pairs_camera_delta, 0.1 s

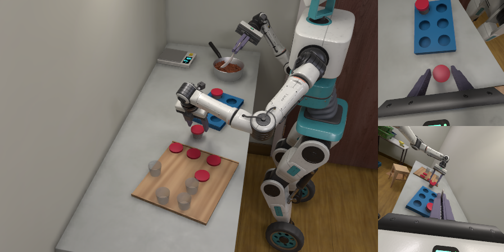R 222 -361 1825, -54 69 -48, -81 -58 7, 3. L 39 -1 1634, 19 47 87, 89 30 -35, 66. Base. Camera 1091, 1 -78 -63

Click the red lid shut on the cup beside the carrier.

R: position x=+0 y=+0 z=+0 grip=-3 | L: position x=+1 y=-5 z=-3 rotation rx=-0.5 ry=+1.5 rz=+1.4
